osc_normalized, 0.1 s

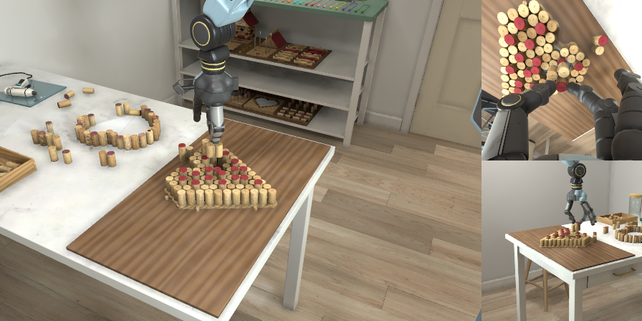R 695 -384 148, 1 -2 -100, 34 -94 2, 17, tips 0 -21 176, 30 96 175, 0 18 178, -30 96 176. Camera 534 640 722, 7 -84 -54, -99 -10 2

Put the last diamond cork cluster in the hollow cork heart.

[-0.012, -0.032, -0.008, -0.007, -0.007, -0.017, 0.98, 0.000, 0.000, 0.000, 0.000, 0.000, 0.000, 0.000, 0.000, 0.000, 0.000, 0.000, 0.000]
